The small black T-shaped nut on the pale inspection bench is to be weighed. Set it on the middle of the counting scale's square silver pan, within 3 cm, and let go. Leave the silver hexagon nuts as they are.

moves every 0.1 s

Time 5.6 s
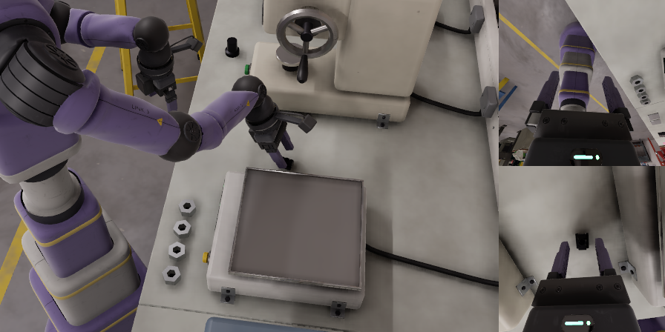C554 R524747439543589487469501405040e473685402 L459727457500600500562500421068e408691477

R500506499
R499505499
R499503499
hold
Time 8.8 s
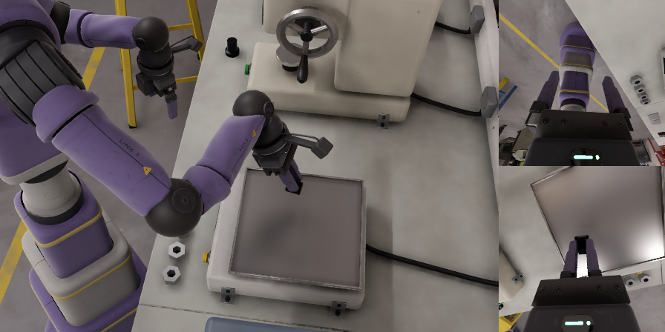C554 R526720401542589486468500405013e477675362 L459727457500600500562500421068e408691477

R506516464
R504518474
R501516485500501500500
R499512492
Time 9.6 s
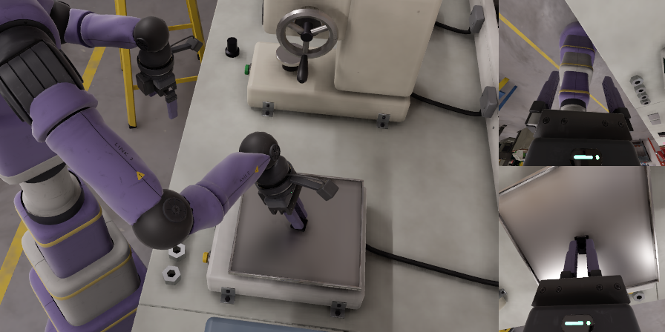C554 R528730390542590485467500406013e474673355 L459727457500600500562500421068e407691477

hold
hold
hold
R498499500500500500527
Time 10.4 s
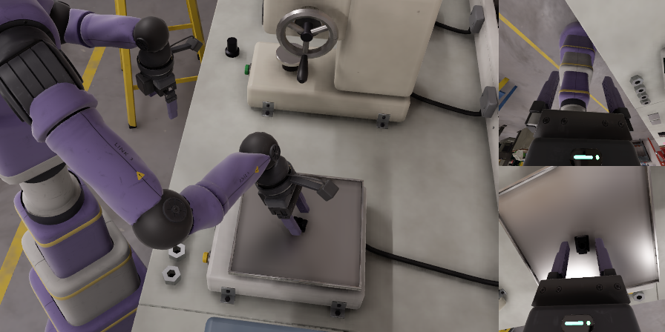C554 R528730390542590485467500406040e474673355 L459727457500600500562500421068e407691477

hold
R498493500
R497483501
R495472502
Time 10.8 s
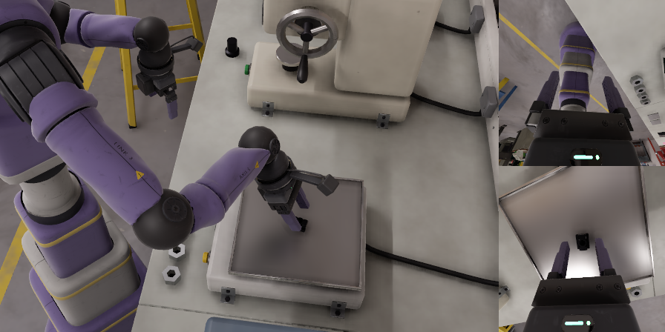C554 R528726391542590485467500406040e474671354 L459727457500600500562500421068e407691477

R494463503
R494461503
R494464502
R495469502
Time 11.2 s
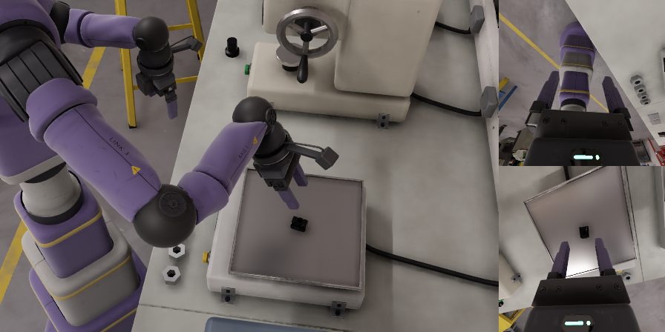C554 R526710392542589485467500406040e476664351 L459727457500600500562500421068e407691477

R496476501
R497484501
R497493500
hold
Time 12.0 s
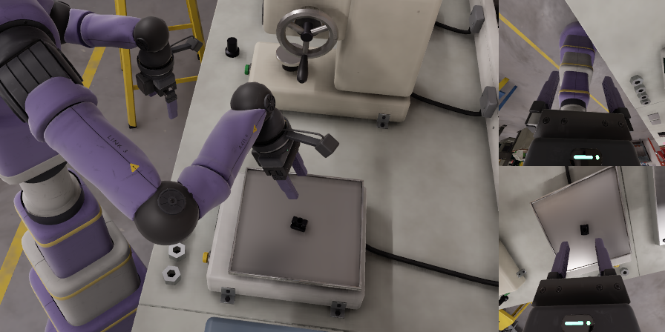C554 R525704392542590485467500406040e477661351 L459727457500600500562500421068e407691477

hold
hold
hold
hold
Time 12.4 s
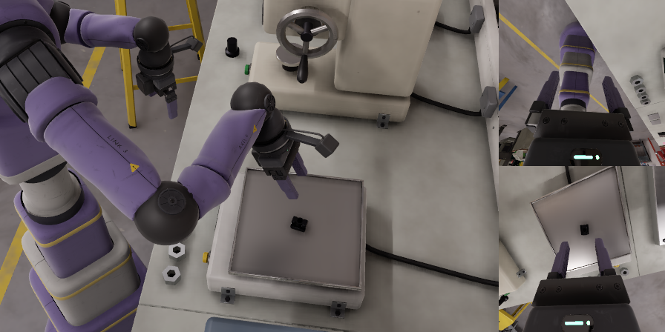C554 R525704392542590485467500406040e477661351 L459727457500600500562500421068e407691477

hold
hold
hold
hold
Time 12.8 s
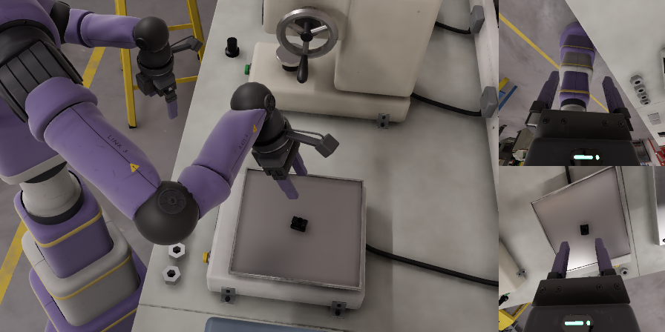C554 R525704392542590485467500406040e477661351 L459727457500600500562500421068e407691477

hold
hold
hold
hold
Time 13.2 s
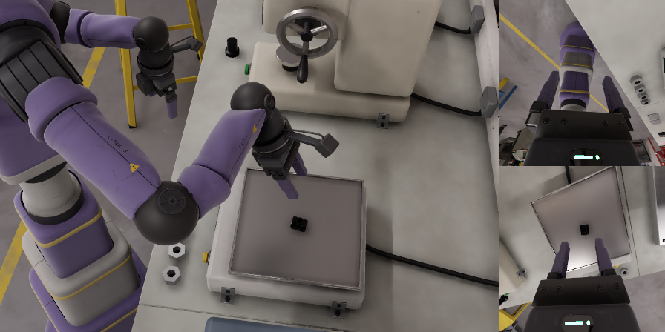C554 R525704392542590485467500406040e477661351 L459727457500600500562500421068e407691477

done
